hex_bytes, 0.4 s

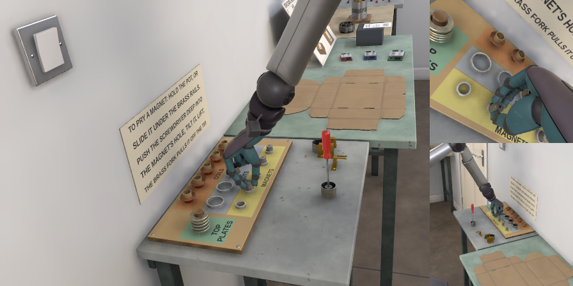R -2 527 841, 14 99 -4, -92 15 36, 9, tips 15 34 124, 24 58 126, 6 58 125, -10 41 61, -22 40 56. Base. Camera 554, -7 44 89, 99 15 0

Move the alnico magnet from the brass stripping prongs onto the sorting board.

7EC81480588A807804FFF800800800800800800800800800800800800800800800800800800
